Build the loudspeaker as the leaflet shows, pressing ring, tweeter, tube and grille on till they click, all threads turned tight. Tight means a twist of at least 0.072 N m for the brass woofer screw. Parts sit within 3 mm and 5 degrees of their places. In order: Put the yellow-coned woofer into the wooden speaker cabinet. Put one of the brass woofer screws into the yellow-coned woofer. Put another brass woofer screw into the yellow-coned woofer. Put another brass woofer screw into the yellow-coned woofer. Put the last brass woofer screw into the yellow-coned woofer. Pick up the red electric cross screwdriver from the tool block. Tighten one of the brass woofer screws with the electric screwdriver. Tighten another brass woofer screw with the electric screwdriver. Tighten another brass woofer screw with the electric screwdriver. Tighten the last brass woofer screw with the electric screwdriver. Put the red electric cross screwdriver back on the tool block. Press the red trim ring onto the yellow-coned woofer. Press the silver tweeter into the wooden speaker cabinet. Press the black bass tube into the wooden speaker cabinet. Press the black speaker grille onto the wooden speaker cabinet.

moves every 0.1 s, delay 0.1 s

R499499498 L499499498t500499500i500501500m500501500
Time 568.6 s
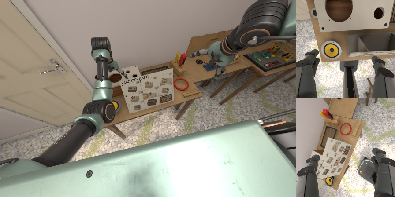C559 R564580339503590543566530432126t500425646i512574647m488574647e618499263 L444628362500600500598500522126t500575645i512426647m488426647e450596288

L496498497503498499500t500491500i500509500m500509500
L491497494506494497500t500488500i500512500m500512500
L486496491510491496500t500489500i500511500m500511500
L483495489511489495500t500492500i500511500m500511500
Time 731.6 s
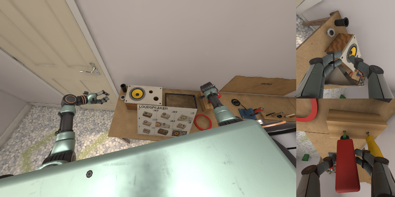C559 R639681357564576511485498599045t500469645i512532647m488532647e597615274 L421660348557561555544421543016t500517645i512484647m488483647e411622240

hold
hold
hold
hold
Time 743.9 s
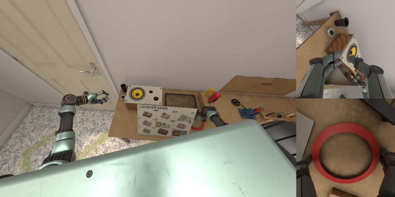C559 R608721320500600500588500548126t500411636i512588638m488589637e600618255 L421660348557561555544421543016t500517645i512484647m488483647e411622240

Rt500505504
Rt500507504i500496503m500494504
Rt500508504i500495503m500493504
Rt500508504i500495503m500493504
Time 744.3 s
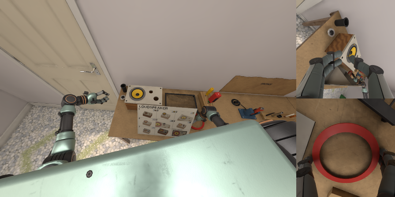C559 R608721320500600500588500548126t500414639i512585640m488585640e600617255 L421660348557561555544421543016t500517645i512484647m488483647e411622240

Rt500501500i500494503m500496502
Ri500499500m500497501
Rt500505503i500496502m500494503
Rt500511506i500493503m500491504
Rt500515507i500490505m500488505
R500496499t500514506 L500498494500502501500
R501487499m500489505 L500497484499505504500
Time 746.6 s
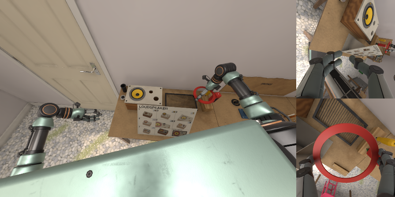C559 R605647349500600499581500559126t500416640i512583641m488583641e623590272 L419653306564575519568434530016t500517645i512484647m488483647e392613216

R505481493500500500500
R502492496
R500497499
hold
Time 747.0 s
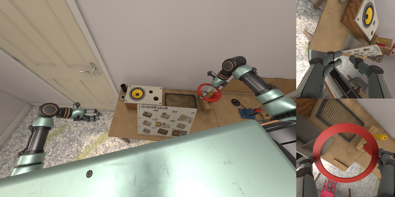C559 R606642348500600499581500559126t500416640i512583641m488583641e627583271 L418653306564575519569434530016t500517645i512484647m488483647e392613216

hold
B500502500
B500507500
B501515500
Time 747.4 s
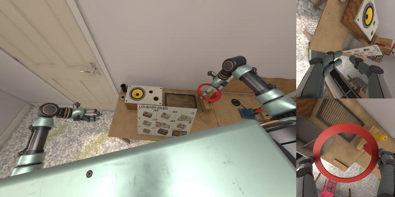C559 R606643348500600499581500559126t500416640i512583641m488583641e626583271 L418653306564575519569434530016t500517645i512484647m488483647e391613216

Rm500488505 B502525500
B502533500
B502541500
B502547500
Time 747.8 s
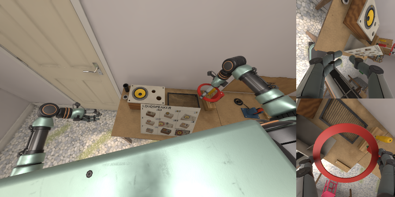C559 R605643347500600499581501559126t500416640i512583641m488583641e623584270 L418653306564575519569434530016t500517645i512484647m488483647e388613215

B503554500
B503559500
B504564500
B504568500
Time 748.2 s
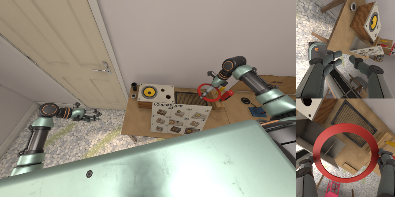C559 R606643348500600499581500559126t500416640i512583641m488583641e626584271 L418653306564575519569434530016t500517645i512484647m488483647e391613216

B504571500
B504572500
Ri500492503 B504572500
B504573500
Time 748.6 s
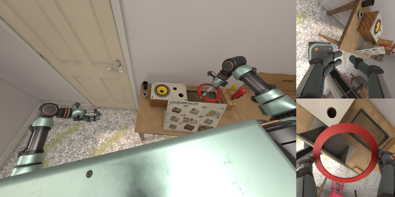C559 R606642348500600499581500559126t500416640i512583641m488583641e623584270 L419653306564574519568434530016t500517645i512484647m488483647e389613216

B504572500
B504569500
B503566500
B503563500
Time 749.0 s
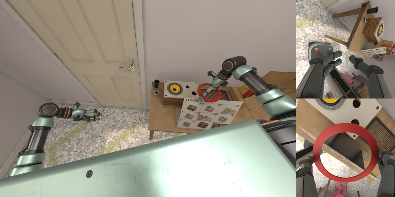C559 R606642348501600499581500559126t500416640i512583641m488583641e624584271 L419653306564574519568434530016t500517645i512484647m488483647e390613216

B503558500
B503552500
B503545500
B502538500
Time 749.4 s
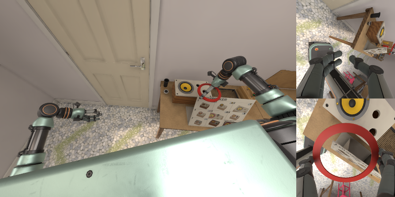C559 R607642348501600499581500559126t500416640i512583641m488583641e628584271 L419653306564574519568433530016t500517645i512484647m488483647e394613217

B502531500
B501523500
B501515500
B500507499
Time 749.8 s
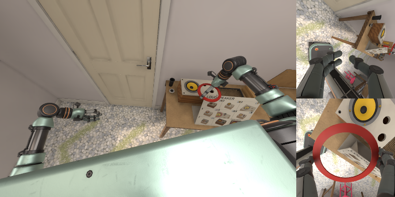C559 R607642348501600499581500559126t500416640i512583641m488583641e628584271 L419653306564574519568433530016t500517645i512484647m488483647e394613216

B504503498
B512504494
B523507489
B533510484
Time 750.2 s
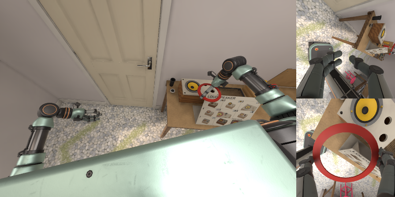C559 R606643349500600499581500559126t500416640i512583641m488583641e625584274 L418653307564575519569434530016t500517645i512484647m488483647e391613219

B542513481
B549516477
B555518474
B559519471
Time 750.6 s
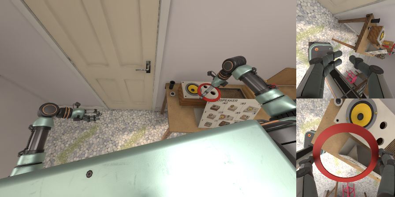C559 R606642348500600499581500559126t500416640i512583641m488583641e627584272 L418653306564575519568434530016t500517645i512484647m488483647e393613217

L501499499 B562519470
B566520468
B566520468
B564520469
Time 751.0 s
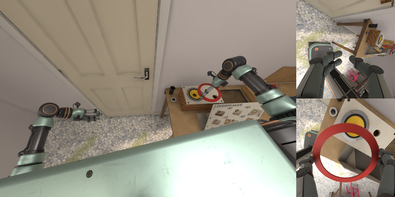C559 R606642348500600499581500559126t500416640i512583641m488583641e625584274 L418653307564575519569434530016t500517645i512484647m488483647e390613222

B561519471
B558518472
B551516475
B545514478
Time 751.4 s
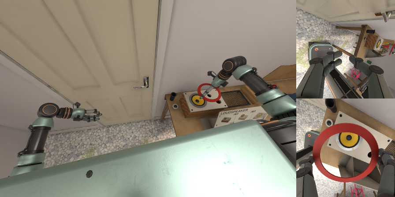C559 R606642347501600499581500559126t500416640i512583641m488583641e627583272 L419653306564574519568434530016t500517645i512484647m488483647e391613219

B535511483
B527509487
B517506492
hold
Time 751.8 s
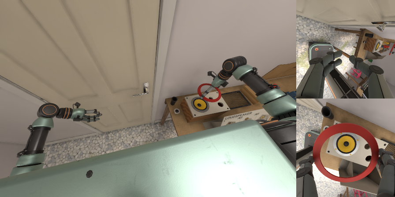C559 R606643347500600499581500559126t500416640i512583641m488583641e628583269 L419653305564575519568434530016t500517645i512484647m488483647e393613214

hold
hold
hold
hold
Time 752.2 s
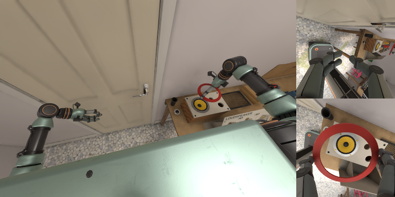C559 R606642348500600499581500559126t500416640i512583641m488583641e626583272 L418653306564575519569434530016t500517645i512484647m488483647e392613217

hold
hold
hold
hold
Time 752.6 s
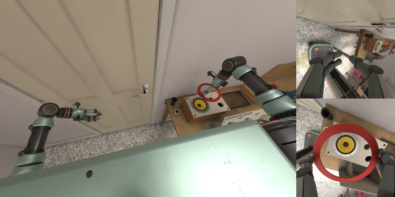C559 R606643348500600499581500559126t500416640i512583641m488583641e627584271 L419653306564574519568434530016t500517645i512484647m488483647e393613216

hold
hold
hold
hold
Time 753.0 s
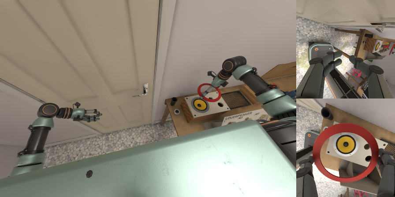C559 R606642348500600499581500559126t500416640i512583641m488583641e626584271 L418653306564575519569434530016t500517645i512484647m488483647e392613216

hold
hold
R500499498
hold
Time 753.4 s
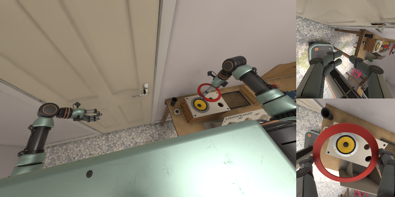C559 R606643348500600499581500559126t500416640i512583641m488583641e627584271 L419653306564575519569434530016t500517645i512484647m488483647e392613216

hold
hold
R500507498
R501516496500501500500 L500500499
